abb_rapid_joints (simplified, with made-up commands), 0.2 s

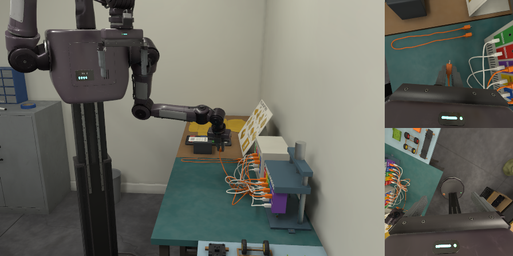R joints 161 -5 -136 92 -27 69 -162, 442 36 591, 0 0 -100, 0 -100 0, 110. L joints -28 1 58 104 -7 -84 87, 85 608 133, -28 30 -91, 73 69 0, 13. Torso joints 921. Base. Camera 1366 -211 706, -85 44 -29, 45 89 0
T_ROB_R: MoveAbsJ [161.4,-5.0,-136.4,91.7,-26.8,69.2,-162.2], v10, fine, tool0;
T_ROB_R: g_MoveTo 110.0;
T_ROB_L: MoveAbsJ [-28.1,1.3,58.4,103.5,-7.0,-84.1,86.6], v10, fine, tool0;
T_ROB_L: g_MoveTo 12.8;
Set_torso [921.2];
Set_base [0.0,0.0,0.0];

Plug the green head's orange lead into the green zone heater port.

T_ROB_R: MoveAbsJ [161.3,-5.1,-136.4,91.6,-26.8,69.3,-162.2], v10, fine, tool0;
T_ROB_L: MoveAbsJ [-25.3,2.5,68.1,101.2,-24.8,-75.8,75.9], v300, fine, tool0;
T_ROB_L: g_MoveTo 0.0;
Set_base [0.0,0.1,0.0];
